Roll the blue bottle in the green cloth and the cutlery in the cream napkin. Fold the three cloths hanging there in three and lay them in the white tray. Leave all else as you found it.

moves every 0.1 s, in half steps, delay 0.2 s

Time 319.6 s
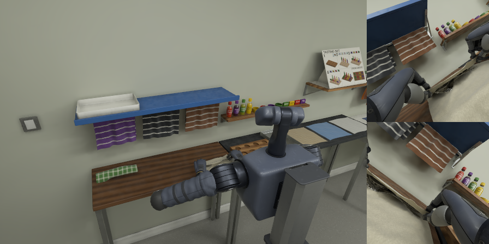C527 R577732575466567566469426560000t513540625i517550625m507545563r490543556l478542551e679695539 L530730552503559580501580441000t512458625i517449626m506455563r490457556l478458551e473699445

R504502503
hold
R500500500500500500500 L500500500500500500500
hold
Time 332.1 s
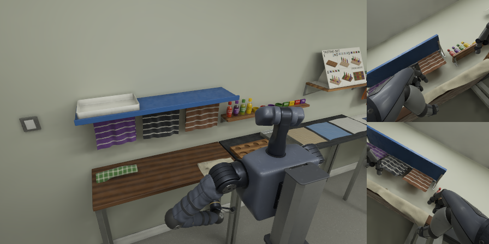C527 R592742542443520580488402517044t515507625i515587626m506543574r490540566l478539559e685711521 L544741524487517598502599483043t515493624i515414625m506456574r490460566l479461559e490719436

R500500500
R498502501t500499500i500501500 L498500501t500502500i500497500
R488504499503500501500 L487506506
R477504498504502500500 L478514513
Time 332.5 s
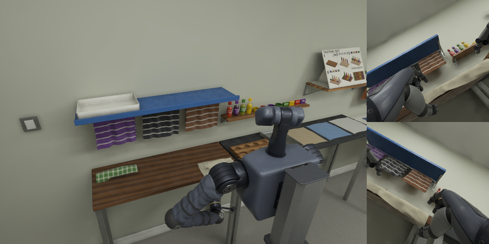C527 R592742542443520580489402516044t515506625i515587626m506543575r490540566l478539559e685712521 L544741524487517598502599483043t515493624i515414625m506456574r490460566l479461559e490719436

R479506503 L478514524
R487506511 L484512530
R495506516 L487510533
R495502516 L488510530
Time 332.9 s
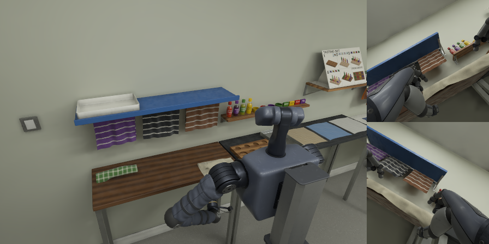C527 R588743543444518581489402514045t515506625i515588626m506543575r490540566l478539559e682714521 L540744528487517598502599483046t515494624i515412625m506456574r490460566l479461559e490719437

R495500516 L490512525
R493500517 L493514517
R493500517e490496512 L497510508
R493500517 L499508503
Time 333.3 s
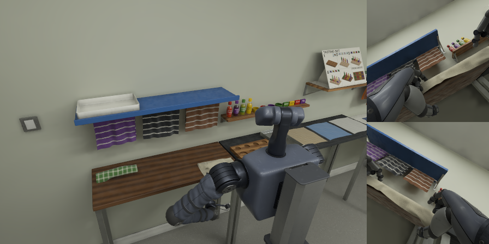C527 R587743546443518581489402514045t515506625i515588626m506543575r490540566l478539559e681714522 L537746534487517598502599483046t515494624i515412625m506456574r490460566l479461559e491720441

R494500514 L499506498
R494500514 L500504496
R495500513 L502502495m500501499
R496500511 L505500491i500502501
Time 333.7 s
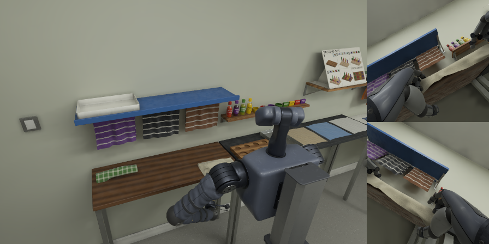C527 R585743550443518580489402514045t515506625i515588626m506543575r490540566l478539559e679713524 L537747534487517598502599483047t515494624i515410625m506456575r490460566l479461559e492720442

R495500509 L505500488
R497498508 L504500489i500503501
R499498507 L503498492
R498498505 Li500504500
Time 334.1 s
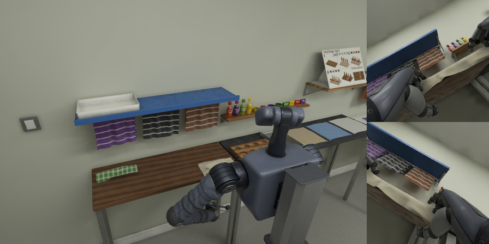C527 R584743552443518580489402514045t515506625i515588626m506543575r490540566l478539559e678713524 L538748532487517598502599483047t515494624i515410626m506457574r490460566l479461559e491721441

R499496503 L500492500
L499486503
R500498500 L496482506
R500498500 L497482508i500499500
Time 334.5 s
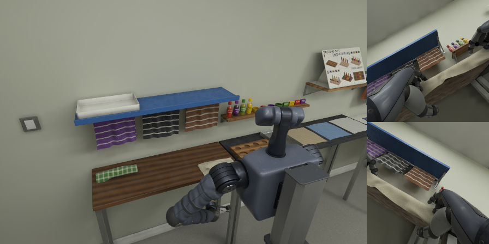C527 R584743553443518580489402514045t515506625i515588626m506543575r490540566l478539559e678713525 L538746532487517598502599483045t515494624i515413626m506457574r490460566l479461559e491720440

L497484508i500498500e490490507
L498490505
L499494503
L500498500
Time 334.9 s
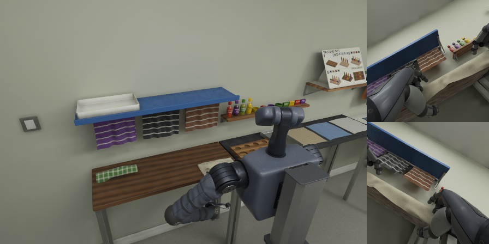C527 R584742553443518580489402514045t515506625i515588626m506543575r490540566l478539559e678712525 L538743533487517598502599483045t515494624i515412626m506457574r490460566l479461559e489719441

hold
hold
R499498498501498502500t500501500i500498500 L498500501499500498500t500497500i500502500
R499496498t500510500i500490500m500500497r500500498l501500499 L499498503t500489500i501510500m500500498r500499498l500500499
R502496499501500502500t500503500i500496500m500500499r500500499l501500500 L499496503t500496500i500504500m500500501r500499500l501500500
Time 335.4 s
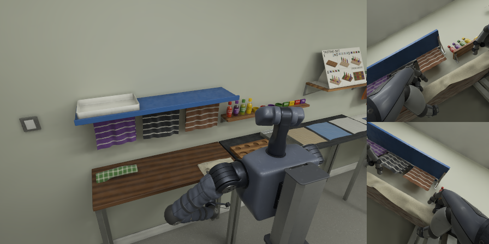C527 R584743553443518580489402514045t515506625i515588626m506543575r490540566l478539559e678712525 L538743533487517598502599483046t515494624i515412626m506457574r490460566l479461559e489718441

R502496499t500503500i500496500 L500494500t500496500i500504500m500500501
R501496497t500500499i500498500m500500501r500500501 L501494497t500495500i500505500m500500501
R501496497t500509499i500490499m500500499r500500499l500500499 L502496495t501488499i501512499m500500497r500500497l500500498
R504496494t500503500i500497500m500500501r500500501l500500501 L502498495t500501500i500501500m500499500r500501500l500500501
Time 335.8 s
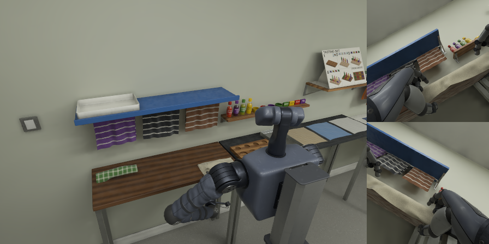C527 R584742553443517580490401514037t515511625i515582626m506543573r490540565l479539559e678712525 L537742534487517598503598483036t515488624i515418626m506457574r490459566l479461559e489718441

R506498490t500505500i500496499r500501500 L503498492t500492499i500509499m500500499r500500499l500500499
R506500486t501513499i501488498m500500499r500500498l500500499 L505500488t499501500i499498500m500500502r500500502l500500501
R507500483t500504500i500496500m500500501r499500500l500499500 L505500487t500498500i500503500
R506498481t500499500i500501500r500500501 L505498487t500499500i500502500m500500501r500500501
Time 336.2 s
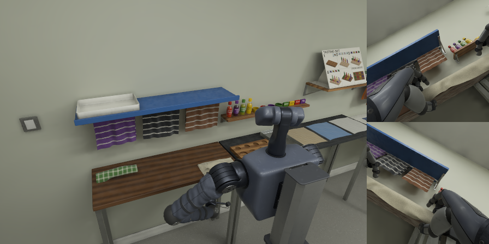C527 R585741552443517580490401514029t515515624i515576625m506543574r490540566l479539559e679712525 L538741533487517598503598483027t515483624i515425625m506456573r490460565l479461559e488718440

R505496484t500506499i500497500m500501500r500500501l501500500 L505496487t501492499i501510498m500500498r500500499l500500499
R505494487t501516497i502485497m500500497r500500497l501501498 L504494489500502500500t500496500i500503500m499500500r500501500l500500501
R505492488t501519496i502482496r500500497l501500497 L503492492t500496500i500504500m499500500r500500499l500501500
R504490489t499501501i499501501m500500501r500500501l500500501 L502490495t500488498i501512498m500500498r500500498l500500498
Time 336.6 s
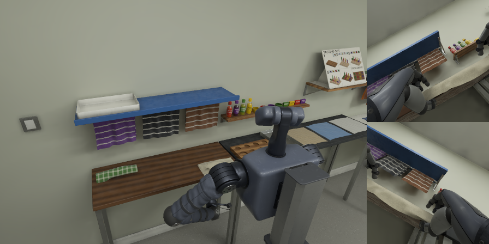C527 R586741548443517580490401514022t515520624i516572625m506544574r490540566l479539559e681712523 L539741530487518598503598483020t516478624i516430625m506457574r490460566l479461559e488718438

R505492491t500499501i499502501m500500501r500500501l500500501 L502490495t499498501i499503501m500500501r500500501l501500500
R504492494t499493503i498507503m500500502r500500502l500500502 L502490495t499499501i499501501l500500501
R502492495t500501500i500499500 L501492497t499501501i499500501r500500502
R503494496t500512497i501489497m500500498r500500498l500500499 L501496497t500496500
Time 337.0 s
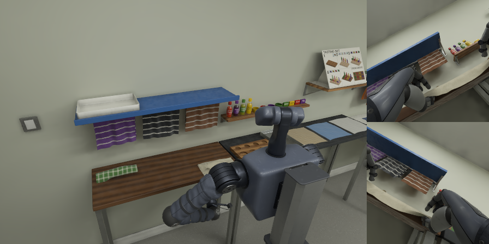C527 R587739546443517580490401514004t516533623i517561624m506543573r490540565l479539558e682712523 L539739528488518598503598483008t516470623i516439624m506457572r490460564l478461558e487717437

R503498496t500502500i500499500m500500501r500500501l500500501 L501498497t500497499
Rt501509498i501493498m500500499r500500499l500500499 L501498497t501489497i502511497m500500498r500499498l501500498
Rt500496502i499505502m500500502r500500501l500500501 Lt500497499i500503499m500499500r500500499l501500500
Rt500503499i500497499m500501500 Lt501490498i502509497m500500498r500500498l500500498
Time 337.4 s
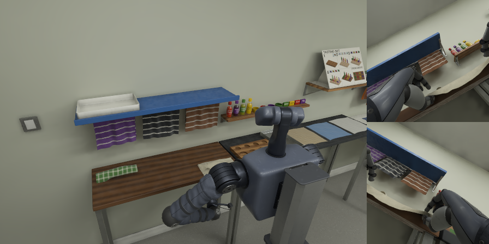C527 R588738545443517580490401514000t516537622i516556623m506543573r490540565l479539558e683712523 L540738528488518598503598483006t515469624i515439625m506457574r490460566l478461560e487717437

Rt501511496i502489496m500500497r500500497l501501498 Lt499504502i499497502m500500501r500500501l500500501
Rt499499501i499500501m500500501r500500501l501500501 Lt499501502
Ri499504503 Lt500499500i500501500l500500501
Rt500503499i500498499m500500501r500500501l500500501 Lt502483494i503516493m500500497r500500498l500499498
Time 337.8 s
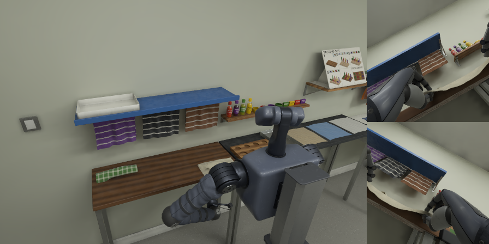C527 R588738545443517580490401514000t516537623i516557624m506544574r490540565l478539559e683712523 L540738527488518598503598483000t516462622i517446623m506456573r490460565l479461558e487717437

Rt502519493i503483493m500500497r500500497l500500498 Lt500500501i500499500m500500501r499500500l500500501
Rt503524490i504478490r500500497 Li499495502m500500501r500500501l500500501
Rt500498501i500502501m500500501r500500501l500500501 Lt500504502i499494502
Rt501507498i501493498m499500500r500501500l500500499 Li499497501
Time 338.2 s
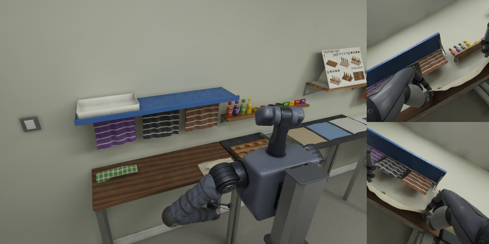C527 R588738545443517580490401514000t516540622i517554623m506544573r490540565l479539559e683712523 L540738527488518598503598483000t515461623i517447624m506457572r490460565l479461558e487717437

Rt502516493i502484493m500500497r500501498l500501498 Lt500495499i500503500
Rt503524489i504477488m500500497r500500497 L499502498t500493499i501505500
R501502497t504525488i505477487m500500497r500500497l501501498 Li501505500
Rm500500497r500500497l501501498 Lt500496500i501505499
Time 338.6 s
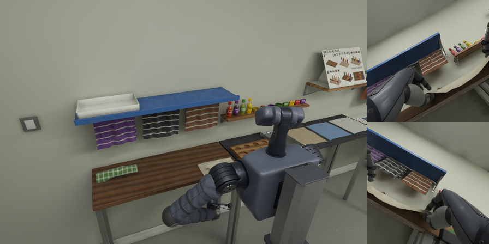C527 R588738545443517580490401514000t515541623i517553624m506544571r490541564l479539557e683712523 L540738527488518598503598483000t515463625i516442626m506457574r490460566l478461560e487717437

Ri505477488l500501498 L502500499t500495500i501506499
Rm500500497r500500497l500500498
Rt504525488m500500497l500500498 L500500500t500494499i501507498
Rm500500497r500501497l500501498 Lt501493497i501508497
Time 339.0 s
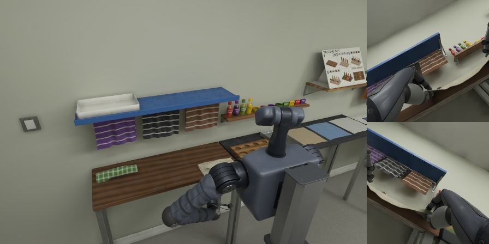C527 R588738544443517580490401514000t515542623i517553623m506544567r490541560l479541554e683712523 L540738527488518598502598483000t515459625i517445626m506457574r490460566l478461560e487717437

Rm500500497l500501498 Lt502481492i503520492m500500497r500500497l501500498
Ri505476487m500501498 Lt503471486i505531485
Rr499501499 Lt504467483i507534482m500500497r500500497l501500497
Lm500500497r500500497l501500497
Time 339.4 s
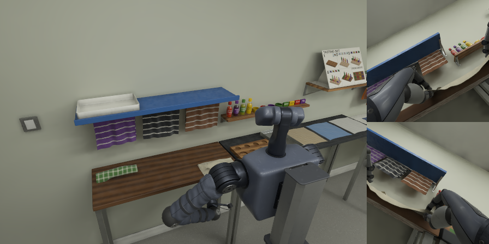C527 R588738544443517580490401514000t515542623i517553624m506544564r490541557l478542552e683712523 L540738527488518598503598483000t515459625i517446626m506457574r490460566l479461559e487717437

Rr499502499 Lm500500497
Lm500500497r500500497l500500498
R500498500 Lm500500497r500500497l500500498
R499492503496500496500 L499492503493500499500m500500497l500500498
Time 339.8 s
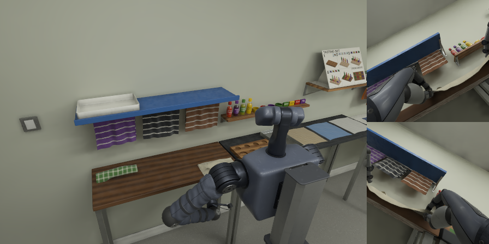C527 R588738544443517580490401514000t515542623i517553624m506545563r490542556l478542551e683712523 L540738527488518598503598483000t515458625i516448626m506456569r490460562l479461556e487717437

R500484504489500492500e512480512 L499482503486500498500m500500497r500499497l500499498
R499476507483498488500 L498474505480502496500m500500497l500499498
R498468510478498486500 L497468508475504494500
R496466511477500485500 L496466511473504495500m500499498r499499498l500499499
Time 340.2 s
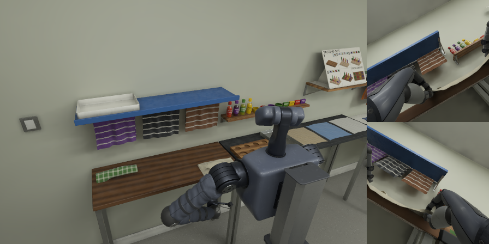C527 R588736545443522579487402518000t515542623i517553624m506545563r490543556l478542551e684710524 L539736528488523597503597477000t515458625i516448626m506456566r491460559l479460553e485715436

R496468511476500483500 L495466512473504495500l500499499
R495472512476498483500 L495470512472504494500r499499499
R495472513475498486500 L495470513472504494500r500498499l500499499
R495474516475500486500 L495472516472502494500e478470513
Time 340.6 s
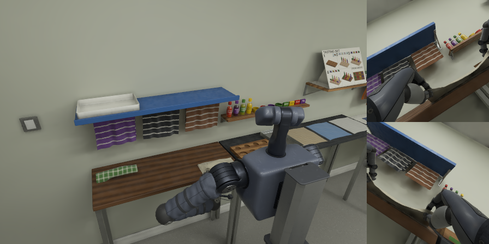C527 R587730547447541574476409534000t515542623i517553624m506545563r490543556l478542551e690703526 L539730530492542591506591459000t515458625i516447626m506456563r490458556l478459552e479709434

R493476517475500486500 L494472519472502494500
R493478517475500486500e503464523 L492474520471502492500
R494478519475500486500 L492476520471500492500
R493480521475500486500 L493478521471500492500
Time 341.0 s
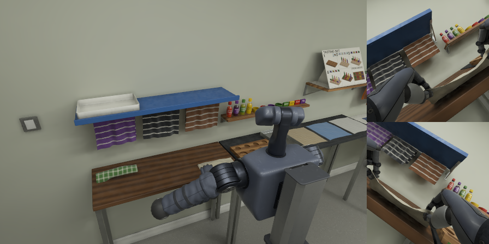C527 R586726550452560563466420550000t515542623i517553624m506545563r490543556l478542551e693696529 L538725533496560580509580440000t515458625i516447626m506455563r490457556l478458551e474702436

R493482521473500486500 L491482522471502492500
R493486521473500486500 L491484522471502492500
R490488521473500486500 L491488522471500492500
R491488522474502488500 L492490524473498491500
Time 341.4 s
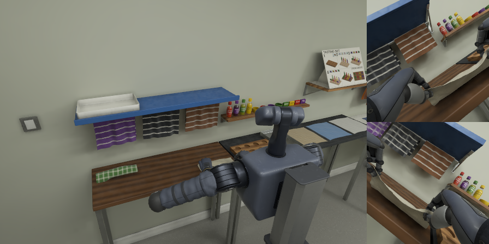C527 R585722554459576550459435564000t515542623i517553624m506545563r490543556l478542551e693688534 L536720537501576565513565425000t515458625i516447626m506455563r490457556l478458551e471696442

R491490522474502488500e481462525 L490490525473498491500
R491492522473502486500 L492492524471498490500
R491492522473504486500 L492492524471496490500
R492494524473504486500 L490494525472496489500i507533482e497470539
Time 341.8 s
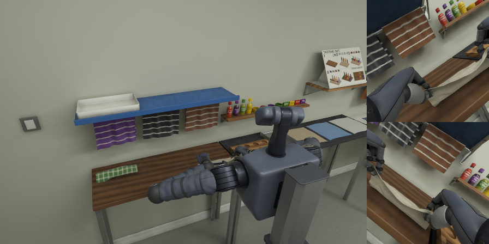C527 R583720557465587536455451574000t515542623i517553624m506545563r490543556l478542551e690681539 L535719541505586551516549415000t515458625i516447626m506455563r490457556l478458551e470691449

R492494524473502486500 L490494525472498489500
R490494525474502488500 L490494525473498491500
R489498523474504488500 L490498525473498491500
R490500525473504486500 L491500527472498489500
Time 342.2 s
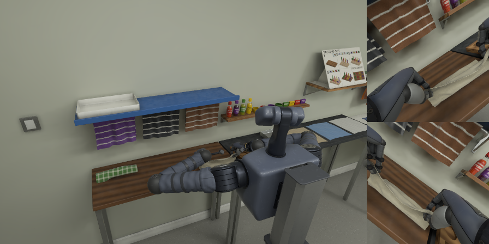C527 R582719563476596516452474584000t515542623i517553624m506545563r490543556l478542551e686674544 L533717547512595529522526406000t515458625i516447626m506455563r490457556l478458551e469685458

R490502525473504486500 L490504525472496489500
R490508525474504488500e469480515 L492506524473496491500
R490510525474504488500 L490508525473496491500
R491512527474504488500 L490512525473496491500t504468484
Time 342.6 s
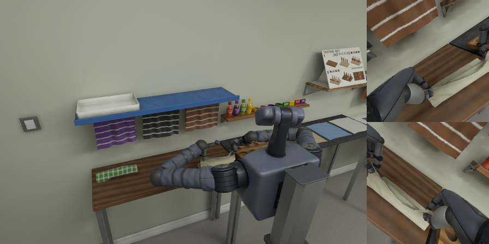C527 R580719567486599497453496588000t515542623i517553624m506545563r490543556l478542551e680669547 L531717551519598509525504403000t515458625i516447626m506455563r490457556l478458551e471682466

R491516527474504488500 L490514525473496491500
R491516527474504488500 L490516525473496491500
R490516525474502488500 L490516525473496491500
R490520525475502486500 L492520524475496490500
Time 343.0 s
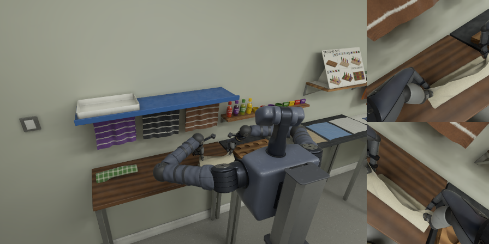C527 R578722572494597478457518588000t515542623i517553624m506545563r490543556l478542551e672667550 L529720556526596489527482405000t515458625i516447626m506455563r490457556l478458551e475680474

R490524525475504486500 L492522524474496488500
R490528525475504486500 L489524523472496489500
R490530525476502487500 L491526522473496491500
R494524519482502491500 L495524516481496494500
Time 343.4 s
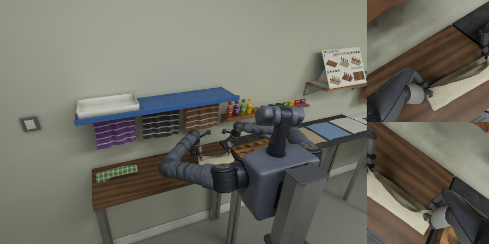C527 R576726577502591459461539584000t515542623i517553624m506545563r490543556l478542551e662668553 L528724561534589471527461412000t515458625i516447626m506455563r490457556l478458551e480680482

R497518513489502492500 L496516511487498495500
R500508504496500496500
L500500500
R500500500
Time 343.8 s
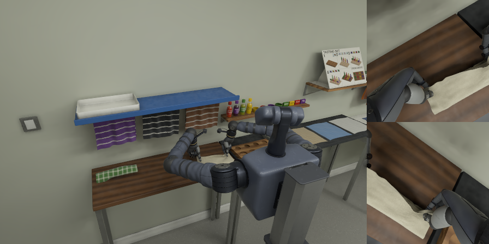C527 R575731581509584446466554577000t514542623i517553624m506545563r490543556l478542551e652670553 L526729564540582458526446420000t515458625i516447626m506455563r490457556l478458551e486681489

R500500500
hold
hold
hold
hold
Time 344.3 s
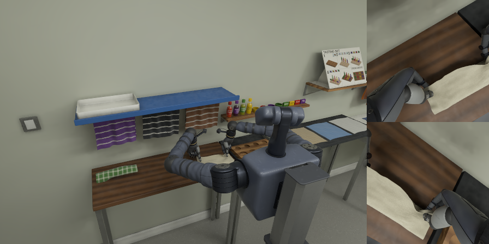C527 R575731581509583446466554577000t514542623i517553624m506545563r490543556l478542551e651670553 L526729564540581457526446420000t515458625i516447626m506455563r490457556l478458551e486681489

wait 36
R500502500497500499500 L498502501
R499502503 L499502503497500499500
R497504504495502498500 L498504505495500498500
R498504505495502498500 L498504505495500498500
R500504504495500498500 L498504505495500498500
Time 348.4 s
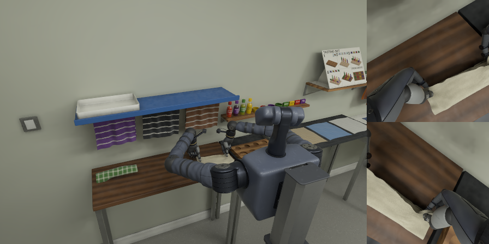C527 R574731582509583444467555576000t514542623i517553624m506545563r490543556l478542551e651670553 L526729565540581456526444421000t515458625i516447626m506455563r490457556l478458551e487681489

R499504503495500498500 L498504505495498498500
R497504504494500496500 L497506504495498498500
R498504505494500496500 L497506504495500498500
R497504504 L498504505
